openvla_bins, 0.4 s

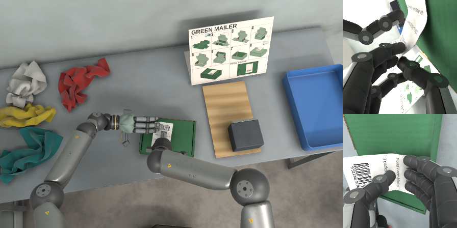R -32 118 1230, 3 -15 99, -8 98 15, 12, tips 0 -16 145, 23 14 146, 0 14 147, -23 14 147. L -63 41 1228, 99 5 15, -14 -15 98, 0, tips 0 4 143, 23 -2 145, 0 -9 146, -23 10 140. Base. Camera 1302, 0 -32 -95

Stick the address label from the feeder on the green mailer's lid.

128 129 133 128 128 128 25 128 128 128 128 128 128 128 128 128 128 128 128 128 129 128 128 128 128 1 128 147 138 128 120 132 128 111 136 128 121 131 128 128 128
